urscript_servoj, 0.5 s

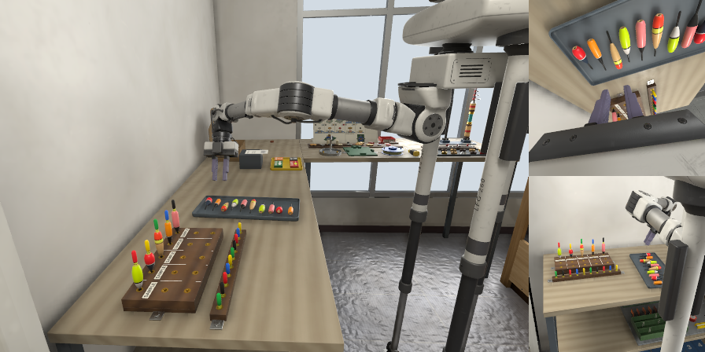R joints -14 103 107 72 90 98 46, 836 -114 121, 4 45 -89, -98 18 4, 25. Torso joints 616. Base. Camera 657 866 457, 2 -95 -32, -100 -2 -2
servoj([-0.2463, 1.7917, 1.8716, 1.2588, 1.5684, 1.7159, 0.8096])
rq_move(197)
set_torso([0.616])
set_base([0.000, 0.000, 0.0000])

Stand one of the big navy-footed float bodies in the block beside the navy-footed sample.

servoj([0.1231, 1.6157, 1.9489, 0.6469, 1.6243, 1.7053, 0.8890])
